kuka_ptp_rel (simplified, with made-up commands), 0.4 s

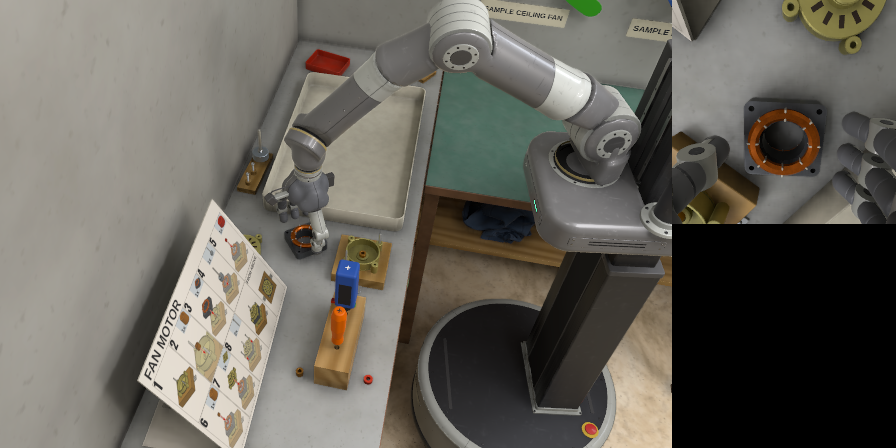R joints -11 51 -16 96 13 41 31, 644 -5 64, 3 2 -100, 49 -87 0, 97, tips 0 -61 175, 30 59 178, 0 59 178, -30 59 178. Torso joints 854. Camera 572 1062 1255, 0 -67 -74, -100 -4 3

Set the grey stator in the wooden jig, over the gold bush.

PTP_REL {A1 0.77, A2 3.01, A3 1.01, A4 -1.14, A5 1.39, A6 -2.30, A7 0.03}
GRIP(97.9)
